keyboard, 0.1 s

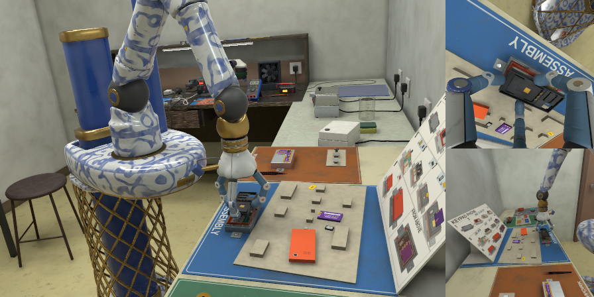R 0 429 810, 0 100 0, 29 0 96, 52, tips 0 -35 138, 30 17 137, -30 17 137. Base. Camera 474, -3 32 95, 100 10 0

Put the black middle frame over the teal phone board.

> x15
